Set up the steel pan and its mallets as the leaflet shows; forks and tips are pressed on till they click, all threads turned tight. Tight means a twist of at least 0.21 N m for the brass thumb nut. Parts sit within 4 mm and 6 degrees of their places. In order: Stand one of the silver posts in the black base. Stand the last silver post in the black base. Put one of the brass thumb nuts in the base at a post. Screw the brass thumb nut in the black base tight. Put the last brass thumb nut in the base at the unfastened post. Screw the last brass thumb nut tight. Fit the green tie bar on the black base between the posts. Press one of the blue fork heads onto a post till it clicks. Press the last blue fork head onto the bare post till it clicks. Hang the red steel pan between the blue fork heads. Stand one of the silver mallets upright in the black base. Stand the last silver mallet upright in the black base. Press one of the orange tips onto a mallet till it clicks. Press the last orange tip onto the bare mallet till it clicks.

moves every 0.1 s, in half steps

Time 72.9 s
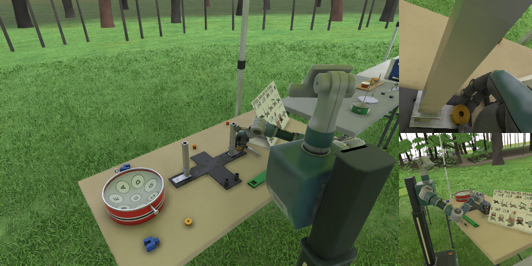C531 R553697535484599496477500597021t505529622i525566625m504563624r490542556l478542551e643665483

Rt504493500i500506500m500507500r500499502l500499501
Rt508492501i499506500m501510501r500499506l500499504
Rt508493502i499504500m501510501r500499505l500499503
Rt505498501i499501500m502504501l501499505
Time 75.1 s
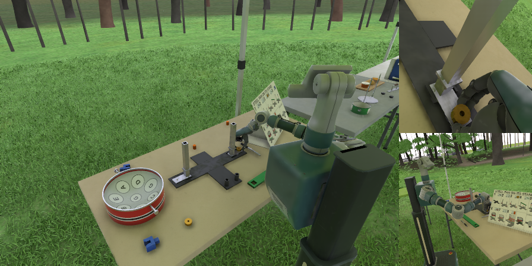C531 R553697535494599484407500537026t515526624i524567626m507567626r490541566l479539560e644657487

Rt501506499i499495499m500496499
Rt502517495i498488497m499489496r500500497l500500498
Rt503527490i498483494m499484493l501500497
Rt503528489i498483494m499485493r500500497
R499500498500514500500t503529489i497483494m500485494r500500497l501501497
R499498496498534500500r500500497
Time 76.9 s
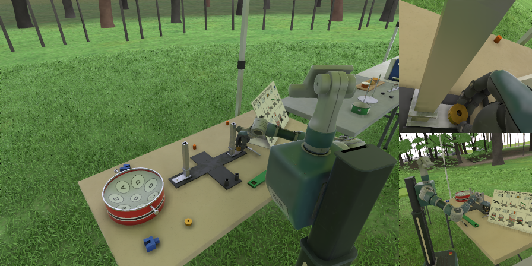C531 R554698535483598496477500597015t509532623i524564626m506558623r490542556l478542551e645663483

Rt515525491i497483494m500494498
Rt508511498i499492498m500497499
Rt500499500i501500500m500500499
R487496493t500499500i500501500m500501500
Rt501499500i500502500m500502500
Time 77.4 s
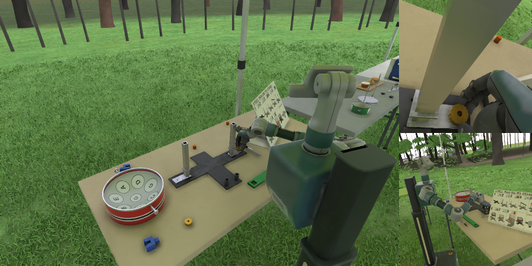C531 R554698535483599496477500597018t507530623i524566626m506559623r490543556l478542551e645663484

R488494491t502498500i499502500m500502500
R490490491t503496500i500504500m500504500
R489484493t506490501i500508500m500513501r500500503l500499504
R489474495t508482501i500513499m501521500r500499504l500499503
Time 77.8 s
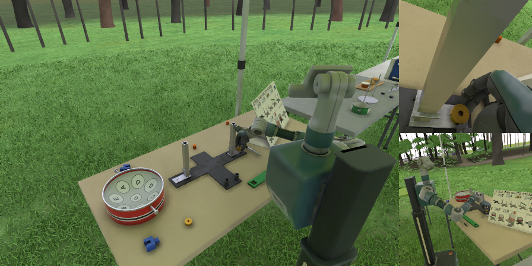C531 R553697535483598496477500597028t509525623i524570626m505565624r490542557l478541552e644662484

R493450496t505483501i500514499m501527499r500498507l501498506
R499428498t503489501i500510500m501514501r500499504l500499503
R500402498t501496500m500503501r500500504l500500503e494454523
R499382498r500500502l500500502
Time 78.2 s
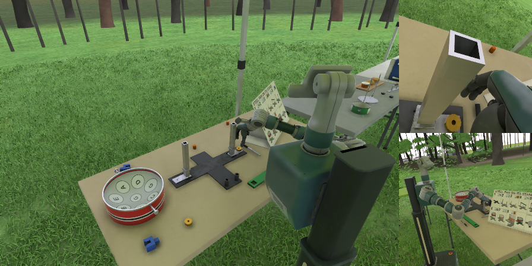C531 R552683534482598496477500597062t515509624i524584626m507587625r490541563l478540557e643657487

R498372500r500500502l501499502
R499370498r500500502l501499502
R499378498r500500502
R499388498r500499501
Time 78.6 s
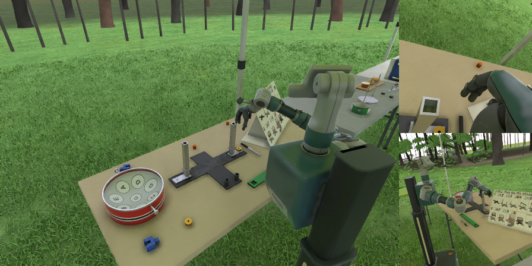C531 R552656535482598496477500597061t515509624i524584626m506585625r490541565l479539559e639645492

R499406498e477448517
R500426500500500498500e484454513
R499456498e494468507
R499482498e495488503
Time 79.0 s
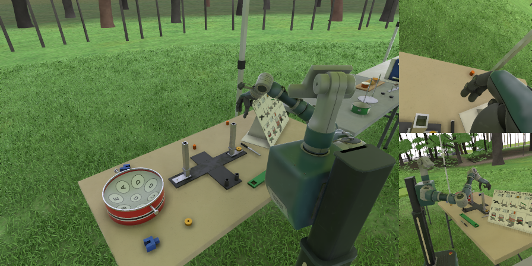C531 R552640535483598496476500597061t515509624i524584626m506585625r490540566l479539560e636635495

hold
R499500498
R499500498500500500500
hold
B500501502
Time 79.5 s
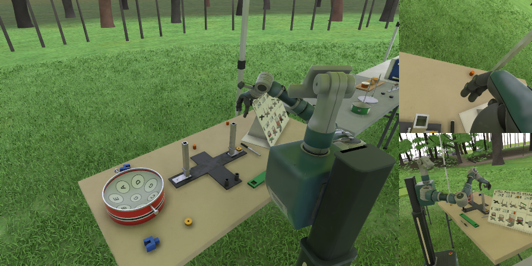C531 R552640535483598496476500597061t515509624i524584626m506585625r490540566l479539560e636635495

B500505508
B499512519
B499521533
B498529545
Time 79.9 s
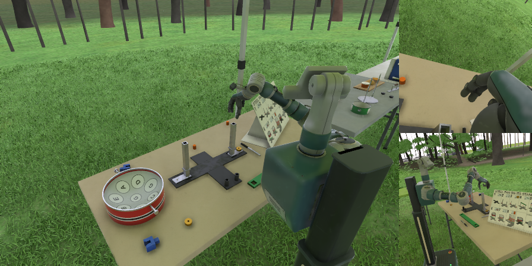C531 R537640530483598494470500595061t515509624i524584626m506585625r490540566l479539560e626635496

B498536555
B497541564
R501498496 B496545571
B495548576
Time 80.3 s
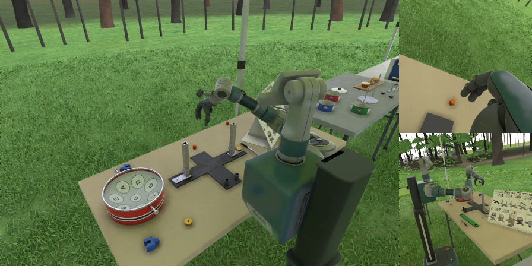C531 R494640511485598491452500588061t515509624i524584626m506585625r490540566l479539560e590635495

B495550579
B495551580
B495550579
B495548576
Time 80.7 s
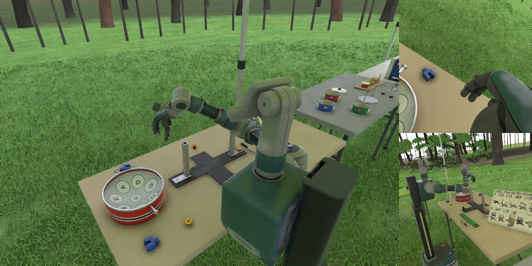C531 R449640477487598488433500575061t515509624i524584626m506585625r490540566l479539560e546635484

B496545571
B497540564
B498535555
B498528544
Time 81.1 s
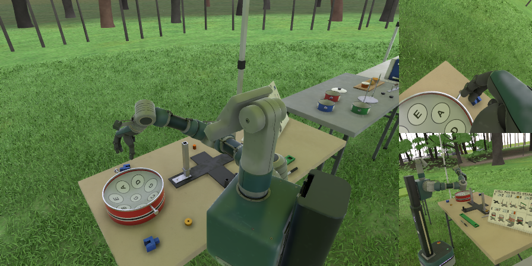C531 R420640444490598486421500561061t515509624i524584626m506585625r490540566l479539560e512635467

B499521533
B499513521
hold
hold
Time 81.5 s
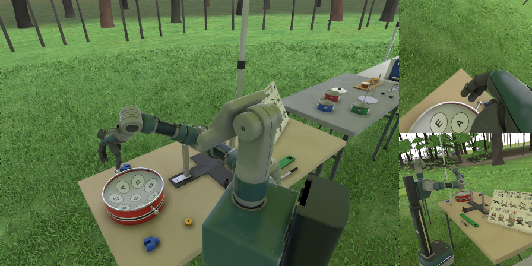C531 R412640433490599486418500557061t515509624i524584626m506585625r490540566l479539560e501635459

hold
hold
hold
hold
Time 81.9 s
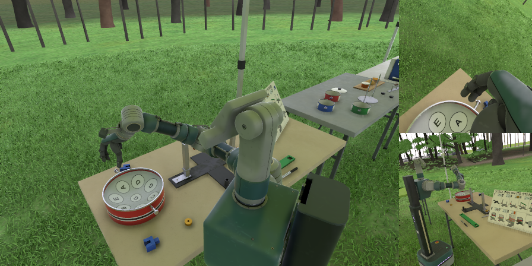C531 R413640434490598486418500557061t515509624i524584626m506585625r490540566l479539560e502635460

hold
hold
hold
R532520487500476500500
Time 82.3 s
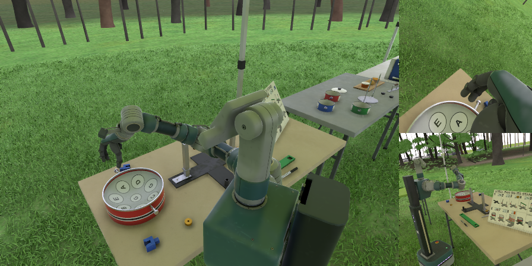C531 R413640434490598485417500556061t515509624i524584626m506585625r490540566l479539560e501635460

R563540479500452500500
R586554476500438500500
R591556474500434500500
R594560472498430500500
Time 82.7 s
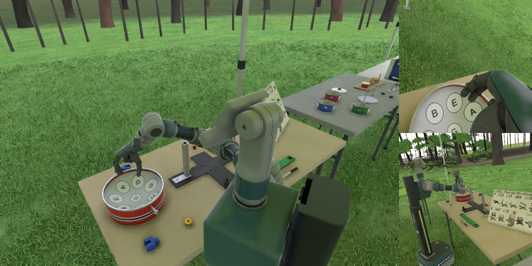C531 R431652429497599483401500515061t515509624i524584626m506585625r490540566l479539560e518644465

R594560470498430500500
R594560470498430500500
R594558470498430500500
R594558472498430500500
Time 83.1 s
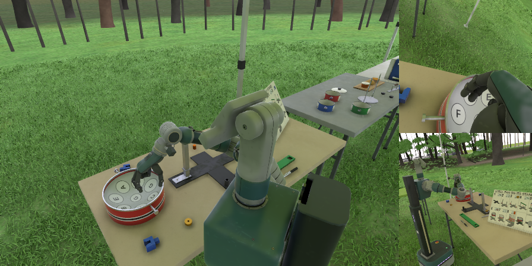C531 R450664423506599484406500466061t515509624i524584626m506585625r490540566l479539560e537650468

R594560472498430500500
R592560470498430500500
R592560470500430500500
R592560472500432500500
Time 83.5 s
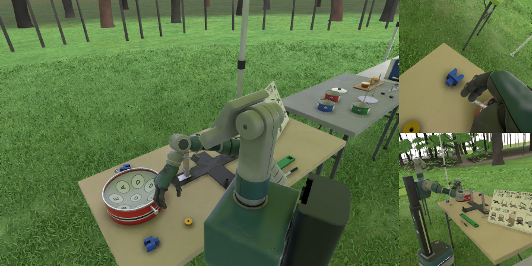C531 R470677418512599489434500425061t515509624i524584626m506585625r490540566l479539560e550653467

R585560474498436500500
R561558480499454498500
R536552487500472498500
R517532492
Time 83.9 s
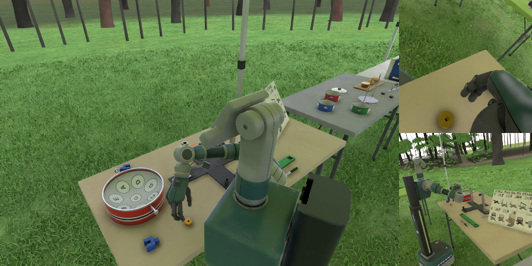C531 R481689415516598493459500409061t515509624i524584626m506585625r490540566l479539560e556655465

R505512495500496500500
hold
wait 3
R500498500
hold
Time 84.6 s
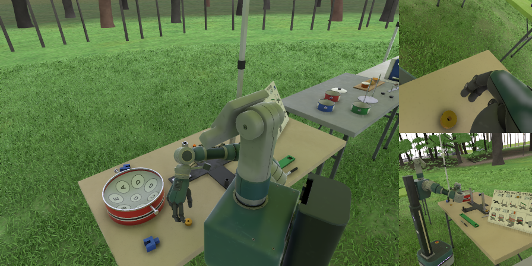C531 R481689415516598493459500409061t515509624i524584626m506585625r490540566l479539560e556656465

hold
hold
R506518491t500506501i500496500m500495500
R512536486
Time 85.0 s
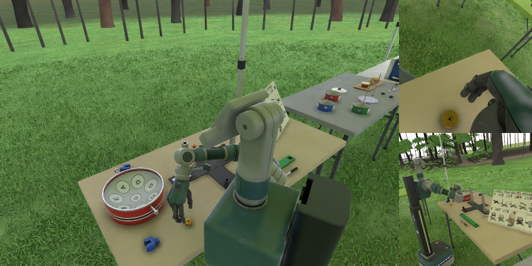C531 R482692414516598493459500409056t515512624i524582626m506582625r490540566l479539560e557656465

R511546488i500495500m500495500
R506542493t500504500i500495500m500495500
R503532497t500503500i500495500m500495500
R501520496t500504500i500494500m500495500
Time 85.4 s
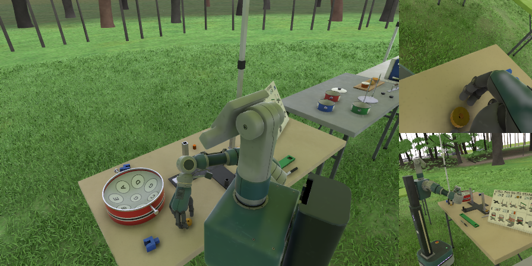C531 R483700413516598493459500409045t515517625i524576626m506576625r490540566l479539560e559658464

R500508498t500504500i500494500m500495500
R500502498t500504500i500494500m500495500
Rt500505500i500494500m500495500
Rt500505500i500494500m500495500
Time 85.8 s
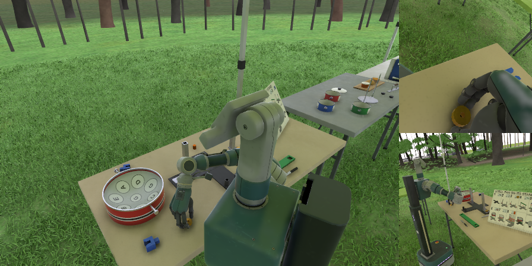C531 R483701413516598493459500409033t515522625i524569626m506570625r490540566l479539560e559658463

Rt500506500i500494500m500495500
Rt500506500i500494500m500495500
Rt500506500i500493500m500495500
Rt500501500i500498500m500498500
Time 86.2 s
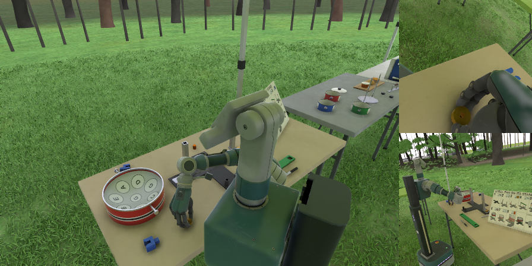C531 R483700413516598493459500409024t515525625i524564626m506565626r490540566l479539560e559658463

Rt500507498i499496499m500498499
Rt501513496i498494498m500496498r500500497l500500498
Rt501518495i498492497m500494497l501500497
Rr500500497
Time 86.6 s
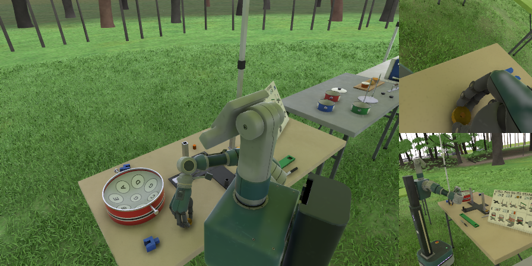C531 R483701413516598493459500409023t515527624i524564626m506565625r490540563l479539557e559658463

Ri499491497m500493497r500500497l501501497
Rr500500497
R500494498l500500498
R500470498r500500497l500500498
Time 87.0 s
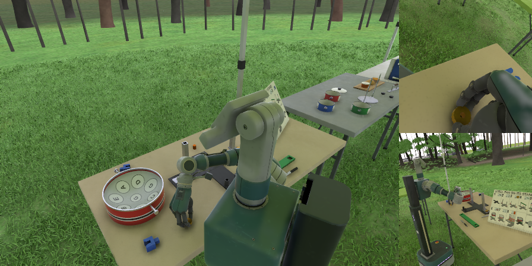C531 R483700413516598493459500409022t515527624i524563626m506565625r490540560l479539555e559658463

R500448498
R500458498r500501497l500501498
hold
hold
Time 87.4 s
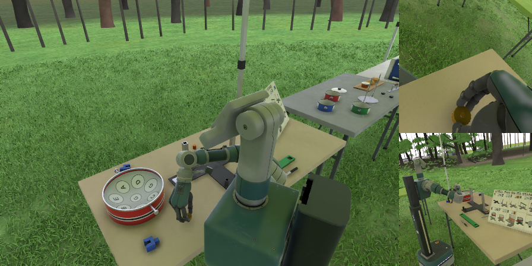C531 R483693413516599493459500409022t515527624i524563626m506565625r490541557l479540552e559656465

Rt502516496r499501499l500501499
B500499499
B503496491
Rr500502499l500501499 B509489475
B516481457
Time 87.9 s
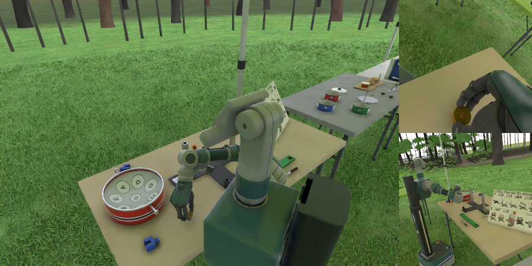C531 R485693416516599493457500410022t515527625i524563626m506565625r490542557l478541552e562656466

B520474443
B523469434
R501498496 B524468430
B523469432
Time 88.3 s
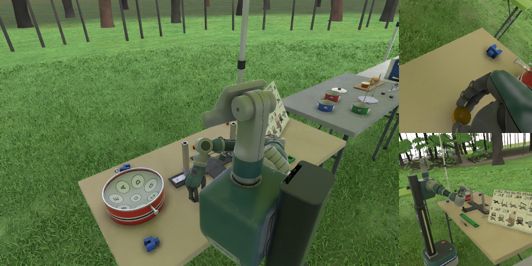C531 R498693441514598489441500419022t515527625i524563626m506565625r490543556l478542551e582656475

B520473440
B516478452
B511486468
B505494485
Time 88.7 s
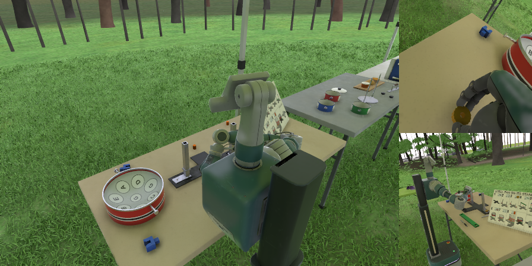C531 R512693457512598487430499429022t515527625i524563626m506565625r490543556l478542551e600656478

hold
hold
hold
hold
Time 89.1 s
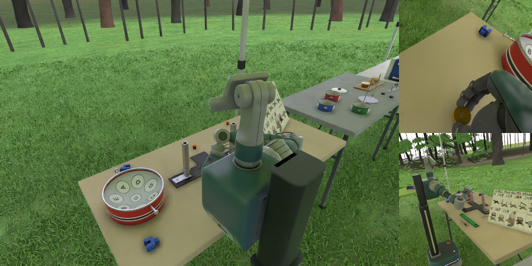C531 R511693457512598488429500429022t515527625i524563626m506565625r490543556l478542551e600656478

hold
hold
hold
R499458498500490500500
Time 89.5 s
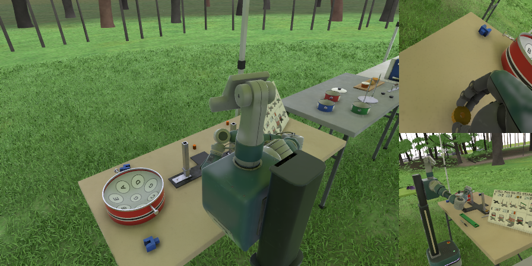C531 R512693457512598488429500429022t515527625i524563626m506565625r490543556l478542551e600656478

R499412498500478500500
R496378499502468500500
R494366500500462498500
R486362507500456498500
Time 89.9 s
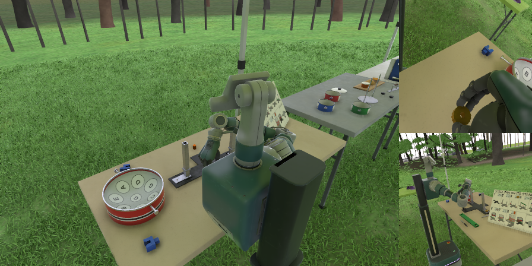C531 R511671458514599491445500416022t516527625i524563626m506565625r490543556l478542551e590653485

R474364514500448500500e382448551
R455380524500440500500e379418548
R438402532500438498500e381396538
R429436538500442498500e387408521
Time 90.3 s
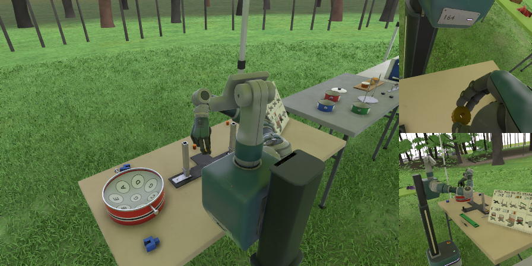C531 R503646463517599497483500401022t516527625i524563626m506565625r490543556l478542551e565638495

R428464540500446498500e409414508
R428486540500450500500
R428494540500454500500
R431500536500456500500e431376478
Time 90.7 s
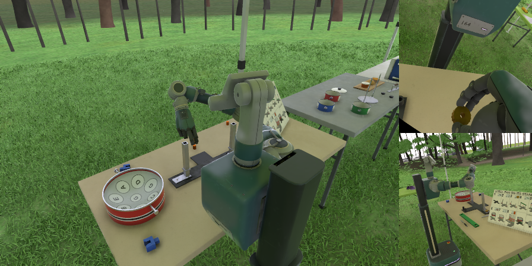C531 R488641472517598502520499402022t516527625i524563626m506565625r490543556l478542551e546618495

R436500533502456500500e431370464
R440500526501456502500e422386451
R441500520501456502500e416402440
R446506503502450500500e415426435
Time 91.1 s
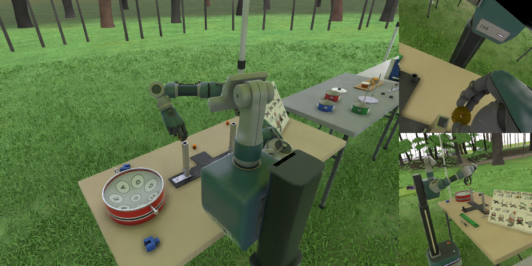C531 R474641479515599508549499413022t516527625i524563626m506565625r490543556l478542551e530594486

R454522484502444500500e422454441
R471568474500442500500e442500467
R487614478500444500500e459538492
R497640487500450500500e467560506
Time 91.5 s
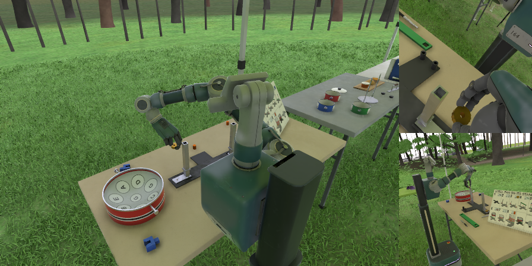C531 R467654476511598514579500439022t516527625i524563626m506565625r490543556l478542551e518592478

R500640492500458502500e471562507
R502632492500466502500e476564506
R501620494500472500500e475560500
R501596496500480500500e478554498
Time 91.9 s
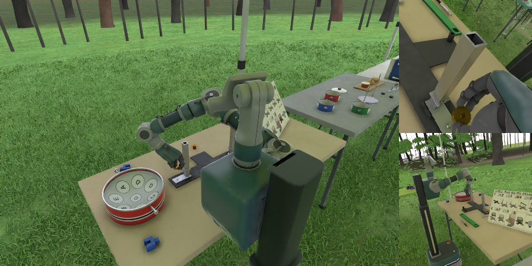C531 R467682475507598516593500462022t516527625i524563626m506565625r490543556l478542551e512604479

R501572496500488500500e484542498
R501538496
hold
R499498498
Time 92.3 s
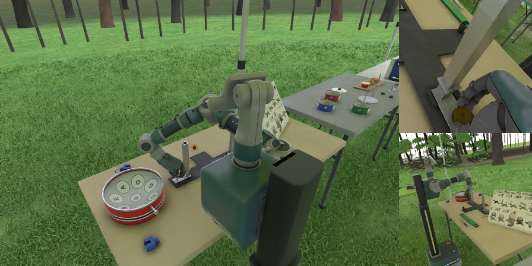C531 R467692475506598516594500467022t516527625i524563626m506565625r490543556l478542551e510610479

hold
hold
R501504494498500501500
R502510492497500503500e510516509
R501510494e508526510
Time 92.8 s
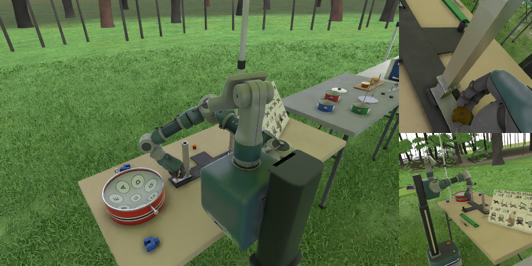C531 R467693474505599515594501467022t516527625i524563626m506565625r490543556l478542551e511611480

R500508498500500502500e506522508
R500508498
R501508496500502500500
R501504496500508500500
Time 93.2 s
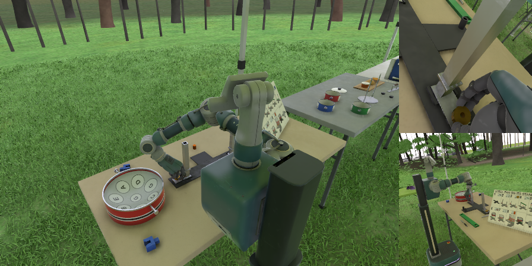C531 R467695474504599515594501467022t516527625i524563626m506565625r490543556l478542551e512614481

R499502498500516500500
R499500498500526500500
R499500498502536500500
R499500498502540500500
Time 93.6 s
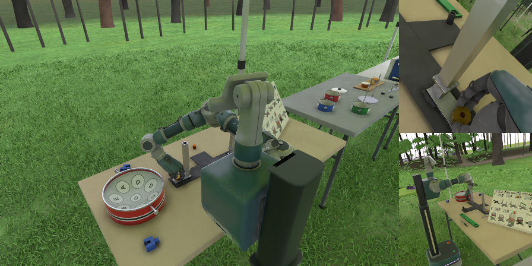C531 R467696474506599514587501450022t515527625i524563626m506565625r490543556l478542551e513616482

R499500498500542500500e509506506
R499500498500542500500
R499500498500538500500
R499500498500524500500
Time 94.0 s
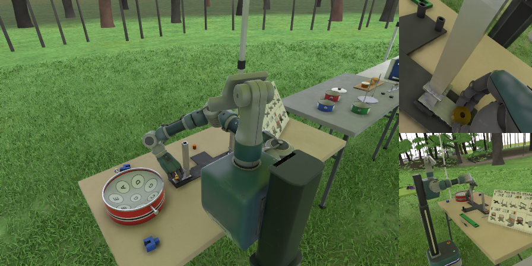C531 R467696474511599511569501427022t515527625i524563626m506565625r490543556l478542551e516617484

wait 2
Rt502512497i499493498m500495499
Rt501504499i499498499m500498499
Rt500499500i500501500m500501500
Rt500499500i500501500m500501500
Rt500498500i500502500m500502500
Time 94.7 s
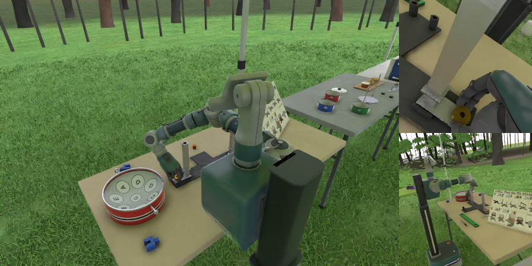C531 R467696474511599511566501425026t516525625i525566626m507567625r490543556l478542551e516618484

Rt500498500i500502500m500502500
Rt500495500i499507500m500505500r500499501l500499501
Rt500497500r500500503l500500503
R501500496i499504500r500499504l500499504
Rr500498507l501498506
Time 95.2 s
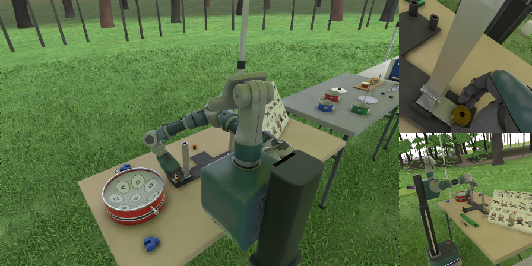C531 R467696474511599511566501425035t516522625i524572626m507571625r490542559l478542553e516618484

R501500502t499501500r500499504
R508498525503504495500r500501503l500499502
R513496540506506491500r500500502l500500502
R496498517506506493500r500500502
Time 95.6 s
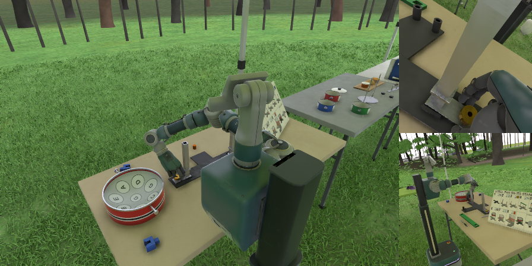C531 R469696479514598512564500423036t515522625i524572626m507575626r490542563l478540558e516618484

R471498484m500496500
R454500464m499494499r500499501e454508470
R455500458m498491498r500499501
R487500455i499494499m499490498
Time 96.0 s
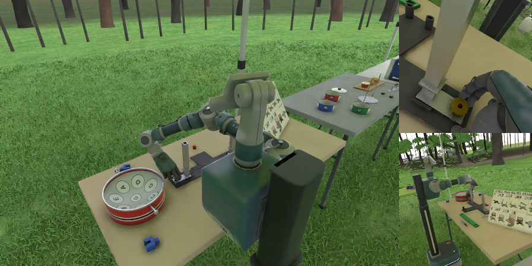C531 R463695474516598513563500423038t515522625i525578626m506572625r490541565l478540559e510620480

R527500457i499491499m500498500
R544498482i500497499m500501500l501499501
R541498510m500503500e530490520
R537500526t502501500i500501500m500502500e525492517
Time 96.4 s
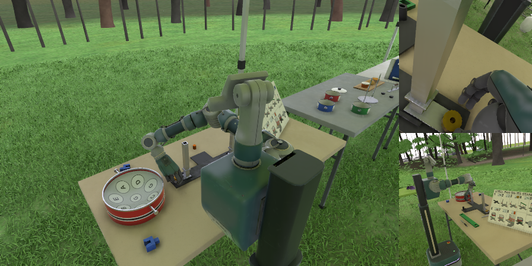C531 R468695470515598514564501423036t508519624i524570625m506570625r490540566l479539560e515617483

R536502530t508504500e527494515
R514502541t510508499e507504504
R484500546t507509499
R461498517t501502500
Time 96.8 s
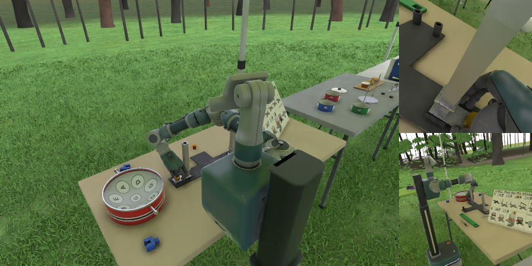C531 R471695479515598513563501422033t517523624i524571625m506571625r490540566l479539560e517617485

R455500480t498500500
R452500461t497499500
R455500458t498499500m499492498
R488500456m499492498e487496493
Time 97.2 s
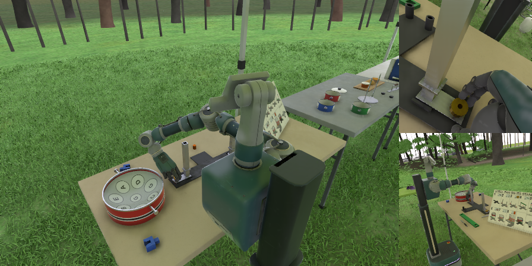C531 R463696474516598513563500423037t515523624i525578626m506573625r490540566l479539560e510621480

R527500459i498492499m500498500e521478514
R545498485
R541498510i500499500
R537500526t502501500i500501500m500501500
